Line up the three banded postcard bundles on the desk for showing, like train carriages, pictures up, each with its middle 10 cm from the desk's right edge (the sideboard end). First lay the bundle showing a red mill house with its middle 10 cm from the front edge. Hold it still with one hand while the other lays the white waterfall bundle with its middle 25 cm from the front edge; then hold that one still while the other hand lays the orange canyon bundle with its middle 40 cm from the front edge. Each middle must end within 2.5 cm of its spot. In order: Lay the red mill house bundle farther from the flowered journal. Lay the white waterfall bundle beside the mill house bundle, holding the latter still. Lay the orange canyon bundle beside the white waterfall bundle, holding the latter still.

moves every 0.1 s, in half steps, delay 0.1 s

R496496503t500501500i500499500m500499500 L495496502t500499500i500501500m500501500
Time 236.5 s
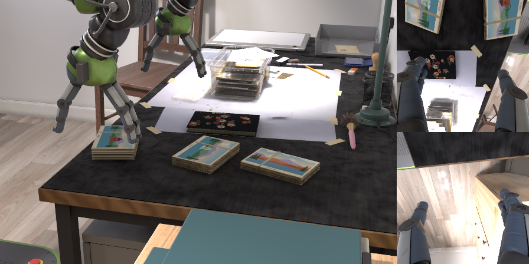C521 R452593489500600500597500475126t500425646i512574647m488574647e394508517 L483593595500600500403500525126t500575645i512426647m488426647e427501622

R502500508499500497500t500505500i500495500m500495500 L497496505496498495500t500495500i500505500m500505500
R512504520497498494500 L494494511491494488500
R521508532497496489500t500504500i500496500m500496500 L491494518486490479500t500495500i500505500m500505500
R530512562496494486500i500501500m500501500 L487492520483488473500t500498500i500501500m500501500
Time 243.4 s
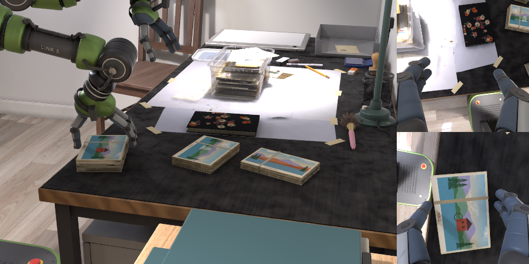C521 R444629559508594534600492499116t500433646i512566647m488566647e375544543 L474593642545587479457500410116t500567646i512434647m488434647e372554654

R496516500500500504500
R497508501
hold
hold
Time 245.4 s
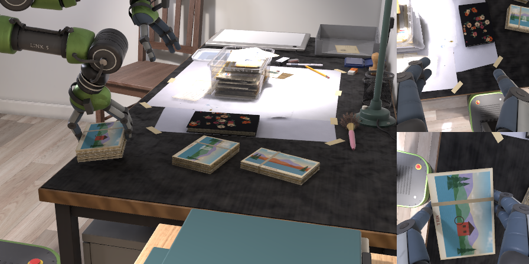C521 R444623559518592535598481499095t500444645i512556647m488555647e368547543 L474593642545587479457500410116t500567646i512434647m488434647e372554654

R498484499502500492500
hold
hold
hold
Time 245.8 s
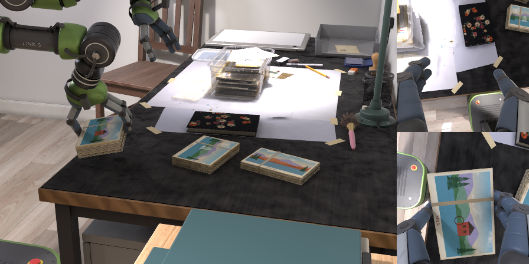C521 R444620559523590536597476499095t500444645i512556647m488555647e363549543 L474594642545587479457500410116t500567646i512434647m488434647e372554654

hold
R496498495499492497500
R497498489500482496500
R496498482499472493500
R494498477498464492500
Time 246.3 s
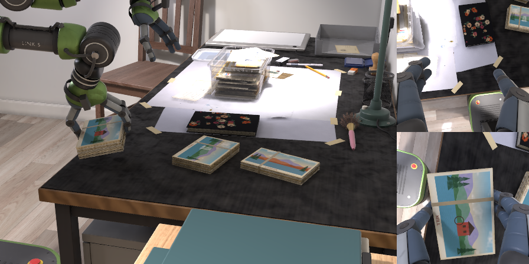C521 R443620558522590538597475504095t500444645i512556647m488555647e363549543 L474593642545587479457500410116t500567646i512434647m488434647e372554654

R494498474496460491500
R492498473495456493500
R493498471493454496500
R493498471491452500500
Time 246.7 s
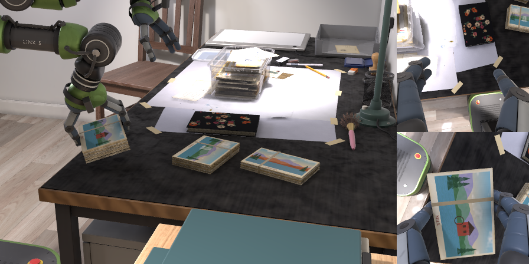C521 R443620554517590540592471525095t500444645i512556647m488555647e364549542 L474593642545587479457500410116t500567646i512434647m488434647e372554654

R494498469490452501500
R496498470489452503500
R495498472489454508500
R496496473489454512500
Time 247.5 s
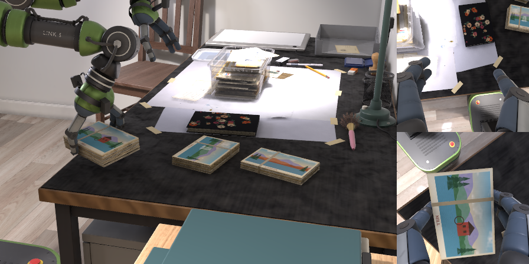C521 R441621545488594533569483570095t500444645i512556647m488555647e375544543 L474593642545587479457500410116t500567646i512434647m488434647e372554654

R494496474491454513500
R494498474493452510500
R494500474493454505500
R494504474494456503500
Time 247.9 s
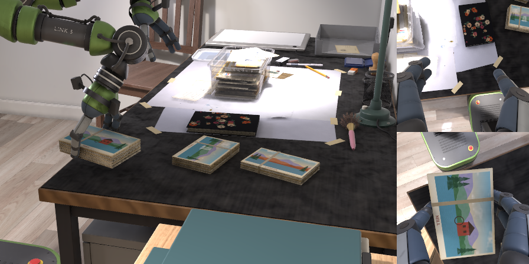C521 R440621541474593525550491586095t500444645i512556647m488555647e380541544 L474593642545587479457500410116t500567646i512434647m488434647e372554654

R494512477493460501500
R494524481496468500500
R495536488496478500500
R495544493498486499500
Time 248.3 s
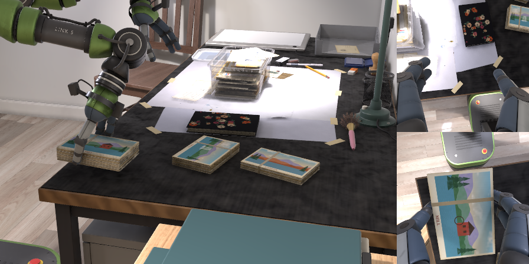C521 R439623537469594516531494595095t500444645i512556647m488555647e380541545 L474593642545587479457500410116t500567646i512434647m488434647e372554654

R497542496
R499536497
R498526499
R498516499
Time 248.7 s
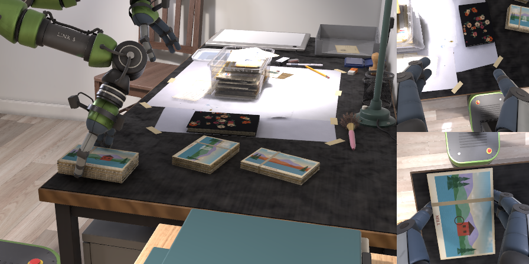C521 R439630536468594514526495596095t500444645i512556647m488555647e383539545 L474593642545587479457500410116t500567646i512434647m488434647e372554654

R498508499
hold
hold
hold
hold
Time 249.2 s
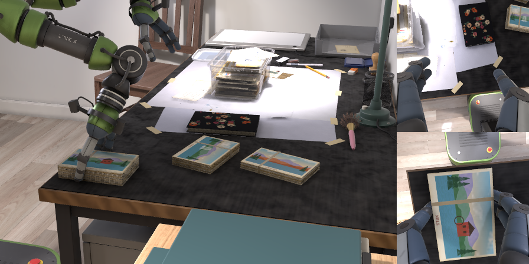C521 R439632536468594514526494596097t500443645i512557647m488557647e385538545 L474593642545587479457500410116t500567646i512434647m488434647e372554654

Rt500511501i500491501m500492501
Rt500499500i500500501m500500501
Rt500498500i500501500m500501500
Rt500497500i500502500m500502500
Rt500497500i500503500m500503500
Rt500492500i500508500m500508500
Rt500491500i500508500m500508500
Rt500494501
hold
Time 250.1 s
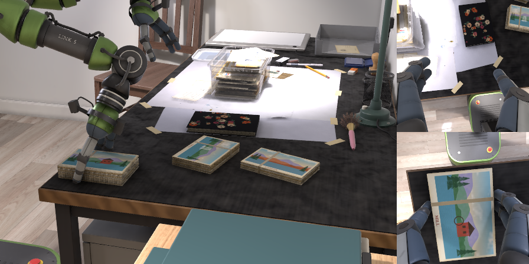C521 R439632536468594514526495596112t500435645i512564647m488563647e385538545 L474593642545587479457500410116t500567646i512434647m488434647e372554654

hold
R497490501
R497474501
R502456501500496500500
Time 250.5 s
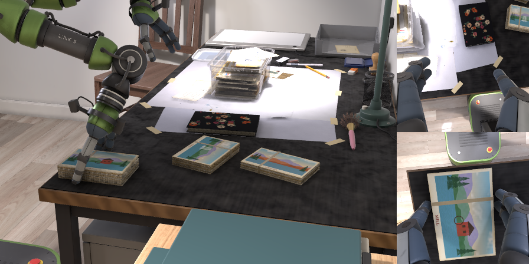C521 R439631536468594514526495596116t500433646i512566647m488566647e385538545 L474593642545587479457500410116t500567646i512434647m488434647e372554654

R510442503499492497500
R523436508497484496500 L493498487499500497500
R536436513498478495500 L488498464498500495500
R552440517498468492500 L479498434498498492500
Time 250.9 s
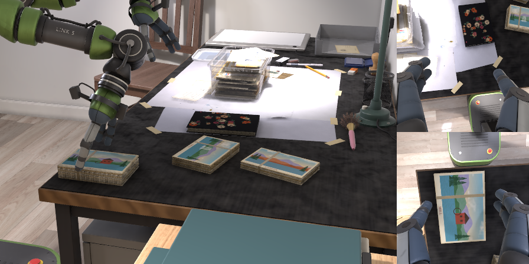C521 R441623537469594512521495598116t500433646i512566647m488566647e381541546 L474593641546586478457500410116t500567646i512434647m488434647e372554654

R564446521499462490500 L472496408496496486500
R572450523497458489500 L464496385495496484500
R575452525498454487500 L460494372494494481500
R577452526498454487500 L458494364494494481500
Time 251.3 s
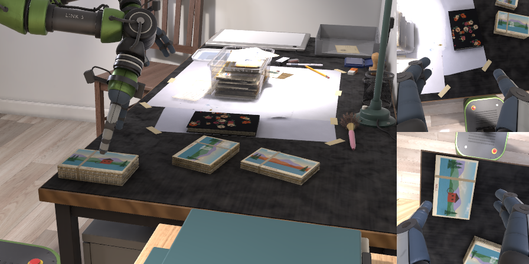C521 R452615540472596504501496600116t500433646i512566647m488566647e383539548 L470593626552583478459501409116t500567646i512434647m488434647e364555652

R577452526500454487500 L455494360494494481500
R577454526500454487500 L456494358493496480500
R578454524502454488500 L456494358493496478500
R578454524502454488500 L456496358493496478500
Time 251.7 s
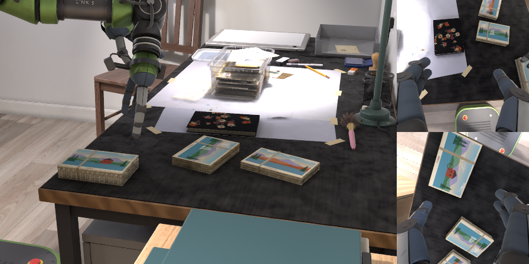C521 R464607543478598498476497597116t500433646i512566647m488566647e387536551 L464592604560577478462503407116t500567646i512434647m488434647e353554653

R578454524503454486500 L454496357495496479500
R575454525505454487500 L455496355495496479500
R575454525505452487500 L455494355493496480500
R576452523505452487500 L455494355493496480500
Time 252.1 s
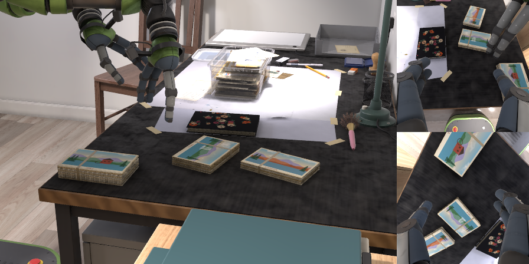C521 R477600547486599495452498588116t500433646i512566647m488566647e391533553 L457592582569569478466505406116t500567646i512434647m488434647e351554657

R576454523507452488500 L457494356493498478500
R578452524507454488500 L458496355495498479500
R576454523508454489500 L455496355495498479500
R575454522508456489500 L457494361494498481500
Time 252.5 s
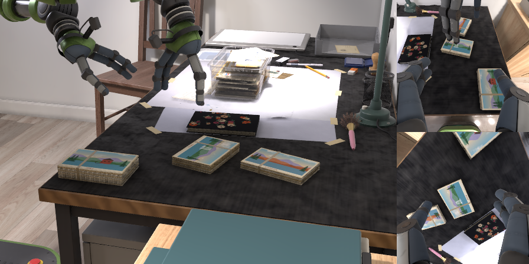C521 R490593551493600495431499572116t500433646i512566647m488566647e395529554 L451591560577560478469506405116t500567646i512434647m488434647e356554655

R567458518507460490500 L458494371496498482500
R558464515507466492500 L464494390497498485500
R543470512506474494500 L470494411498498487500
R529480509505482496500 L478496440
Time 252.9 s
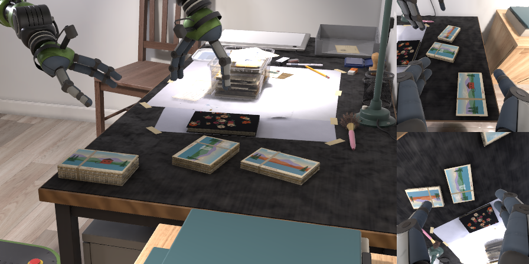C521 R501587554498600498417499555116t500433646i512566647m488566647e401524554 L445591540583552479471507405116t500567646i512434647m488434647e363554646

L487496466497500496500
hold
R499496502501498498500 L497498496
hold
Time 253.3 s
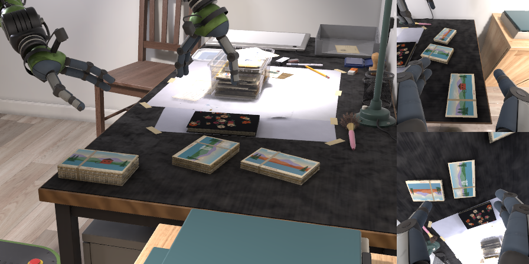C521 R504586555500600500414500550116t500433646i512566647m488566647e403521554 L443590534584550479472507404116t500567646i512434647m488434647e365554641

R497498501
hold
hold
hold
L499500502
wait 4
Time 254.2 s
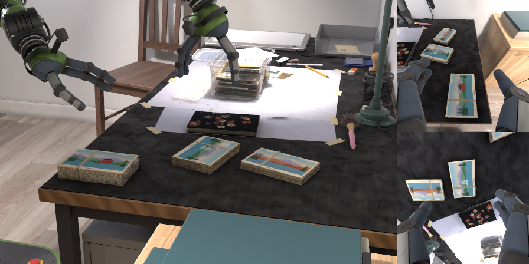C521 R504586555500600500413500550116t500433646i512566647m488566647e403521553 L443591535584550478471507404116t500567646i512434647m488434647e365554641

R497504501e504502500 L497504501e500508500
R497516501e504514500 L497516501e500520500
R497532501e504530500 L497532501e500536500
R497548501e504542500 L499548502e501548498
R497562501e504548500 L499564502e501554498
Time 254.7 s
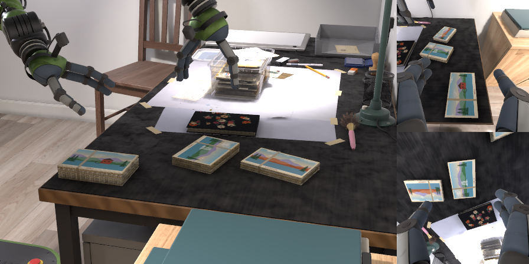C521 R504589555500600500413500550116t500433646i512566647m488566647e403524553 L443594535584550478471507404116t500567646i512434647m488434647e365556641

R497566501e504550500 L499566502e502556496
R497562501e504550500 L498564499e502556496
R497558501e504550500 L498558499e502556496
R497552501e504552500 L498552499e501556498
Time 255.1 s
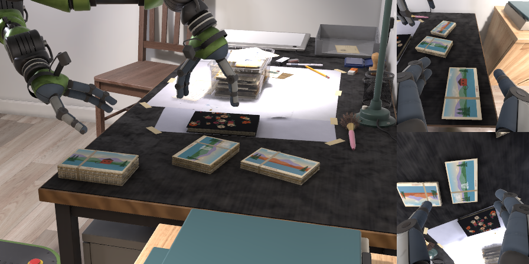C521 R504599555500600500413500550116t500433646i512566647m488566647e403532554 L443604535584550478471507404116t500567646i512434647m488434647e365565641

R498552499e504552500 L497552501e501556498
R498552499e504552500 L497552501e501556498
R498552499e504552500 L497554501e501556498
R497554501e504552500 L497554501e501556498
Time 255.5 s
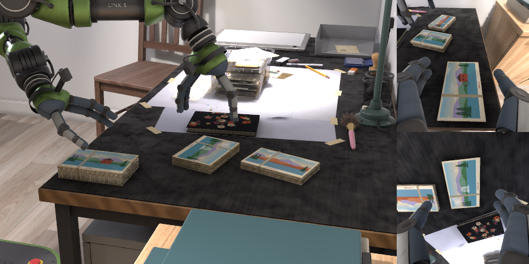C521 R504608555500600500413500550116t500433646i512566647m488566647e403541553 L443613535584550478471507404116t500567646i512434647m488434647e365573641

R497554501e504552500 L497554501e501556498
R497554501e504552500 L497554501e501556498
R497552501e504552500 L497554501e501556498
R497548501e503552499 L498550499e501556498
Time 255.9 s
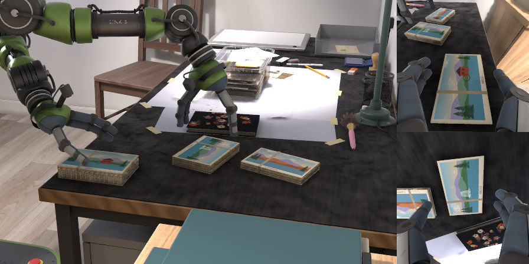C521 R504617555500600500413500550116t500433646i512566647m488566647e403549554 L443622535584550478471507404116t500567646i512434647m488434647e365582641

R497538501e502554501 L498540499e501556498
R497524501e503538499 L498526499e501540498
hold
hold
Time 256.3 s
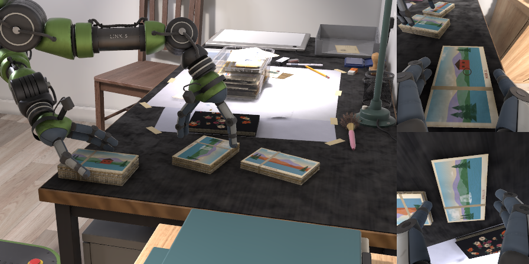C521 R504623555500600500413500550116t500433646i512566647m488566647e403558553 L443628535584550479471507404116t500567646i512434647m488434647e365591641

L499500502
hold
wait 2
R498510499 L498504499
R497522501 L498510499
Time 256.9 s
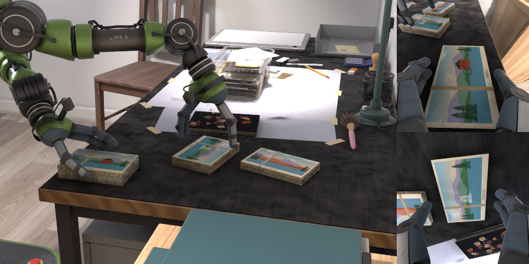C521 R504623555500600500413500550116t500433646i512566647m488566647e403559554 L443628535584550478471507404116t500567646i512434647m488434647e365592641

R496532500 L496514498
R496538500 L496516500
R496536500 L497514501
R497534501 L497512501
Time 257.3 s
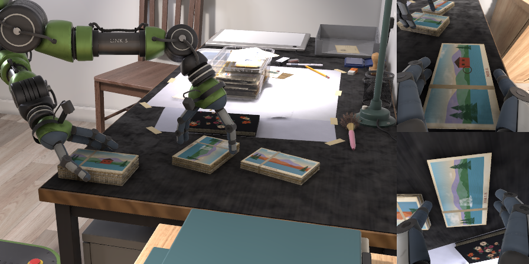C521 R504627555500600500413500550116t500433646i512566647m488566647e403559554 L443630534584550478471507404116t500567646i512434647m488434647e365592641

R497526501
R497518501
hold
hold
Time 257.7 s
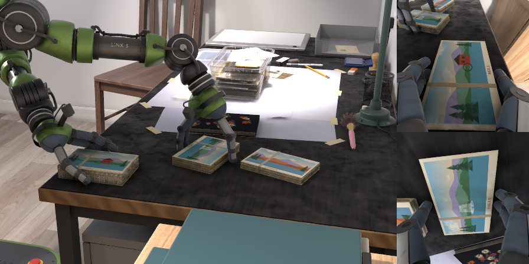C521 R504632555500600500413500550116t500433646i512566647m488566647e404557554 L443632535584550478471507404116t500567646i512434647m488434647e365592641

hold
R498498499t500503500i500497500m500497500 Lt500496500i500504500m500504500
Rt500511500i500489500m500489500 Lt500488500i500511500m500511500
Ri500489500 Lt500495501i500503501m500503501
Rt500510499i500489499m500489499 Lt500499500i500501500m500501500
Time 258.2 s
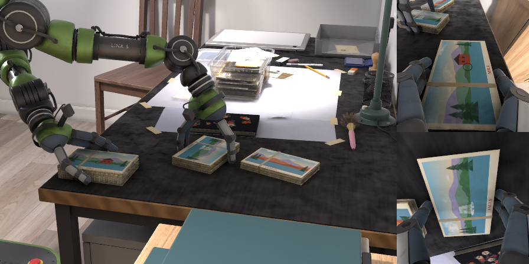C521 R504633555500600500413500550109t500436646i512562647m488562647e405557554 L443632535584550478471507404107t500563646i512438647m488438647e365592641

Rt500499500i500500501m500500501 Lt500496500i500499500m500504500
Rt500507501i500496501m500495501 Lt500497499i500498499m500503499
Rt500516502i500490502m500490502 Lm500503499
Rt500520501i500485501m500485501 Lt500499500i500502500m500501500
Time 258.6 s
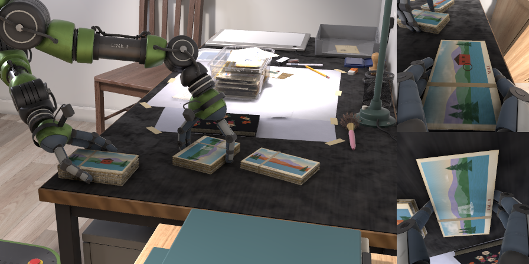C521 R504633555500600500413500550099t500442646i512557647m488557647e405557554 L443632535584550478471507404099t500557646i512439647m488442647e365592641

Ri500485501 Lt500490501i500509501m500508501
Rt500519500i500482500m500482500 Lt500482501i500516502m500514502
R497496501 Lt500479500i500516501m500516501
R497486501 Lt500479500i500517501m500518501
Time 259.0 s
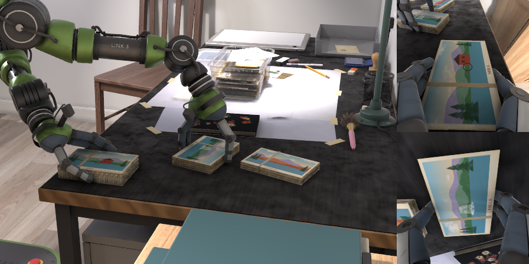C521 R504633555500600500413500550095t500445646i512556647m488556647e405557554 L443632535584550478471507404096t500555646i512442647m488443647e365592641

R497472501 Lt500480500i500516501
R497458501 Lt500482500i500515501m500516500
R497454501 Lt500484500i500514501
R497456501 Lt500485500i500513501m500514500
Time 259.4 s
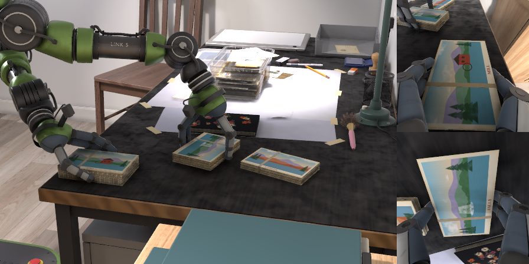C521 R504630555500600500413500550095t500444646i512555647m488555647e404558554 L443632535584550478471507404095t500555646i512442647m488444647e365592641

R497464501 Li500512501
R497476501 Lt500486501i500511501m500512501
Lt500487501i500510501
Lt500488501m500511501
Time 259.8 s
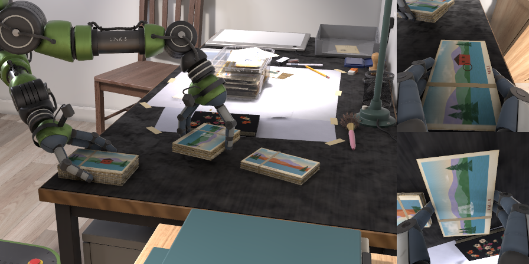C521 R504624555500600500413500550095t500444646i512555647m488555647e403560553 L443632535584550478471507404095t500555645i512442647m488444647e365592641

Lt500489501i500509501
Lm500510501
hold
R498498499
R495498493500508500500
R490496485500516500500 Lt500487501i500510501m500511501
R484496475500528500500
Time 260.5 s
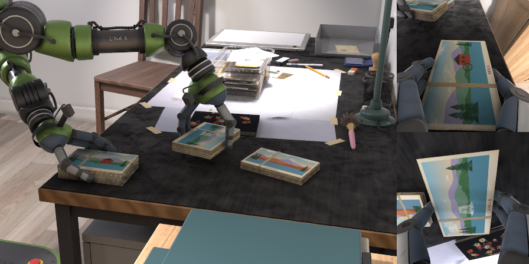C521 R504624554500600500414500551095t500444646i512555647m488555647e403560553 L443632535584550478471507404096t500555645i512442647m488444647e365592641

R478496470500538500500
R476498464500544500500
R475498462500548500500
R474498459500550500500
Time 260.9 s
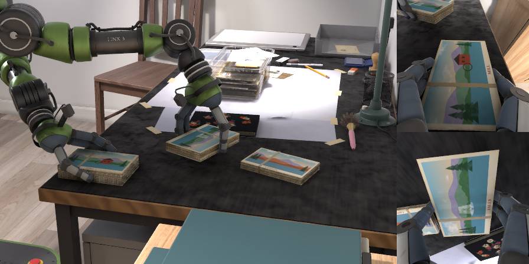C521 R501624550500600500424500565095t500444646i512555647m488555647e402561553 L443632535584550478471507404095t500555646i512442647m488444647e365592641

R473496458497552501500
R473496458497552501500
R472496460499552502500
R472496460500552500500
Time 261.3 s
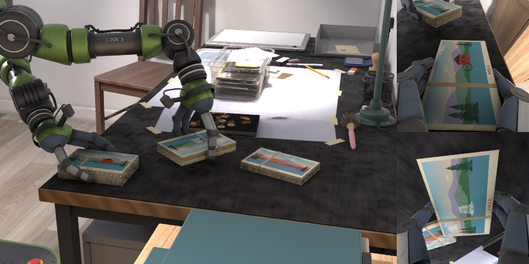C521 R497624544500600500445500584095t500444646i512555647m488555647e401561551 L443632535584550478471507404095t500555646i512442647m488444647e365592641

R473496458500552500500
R473498458500552500500
R473498458500550500500
R473498458500550500500
